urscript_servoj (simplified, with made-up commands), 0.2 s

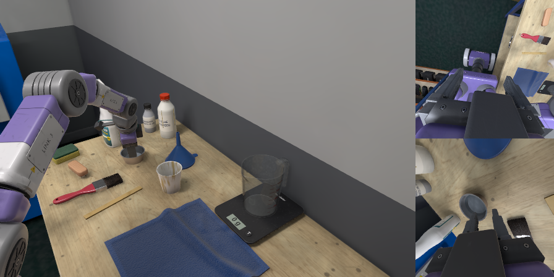R joints 27 49 -26 65 22 36 53, 525 -577 81, 35 -13 -93, -87 31 -38, 34. L joints -44 25 2 71 -15 98 46, 361 -45 453, 0 0 -100, 0 -100 0, 94. Torso joints 321. Camera -407 -296 657, 72 -47 -50, -56 -83 -3
right: servoj([0.4757, 0.8532, -0.4505, 1.1393, 0.3757, 0.6257, 0.9285])
right: rq_move(163)
left: servoj([-0.7734, 0.4434, 0.0269, 1.2367, -0.2558, 1.7127, 0.7946])
left: rq_move(0)
set_torso([0.321])

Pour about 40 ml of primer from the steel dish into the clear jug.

right: servoj([0.4755, 0.8540, -0.4506, 1.1380, 0.3766, 0.6212, 0.9291])
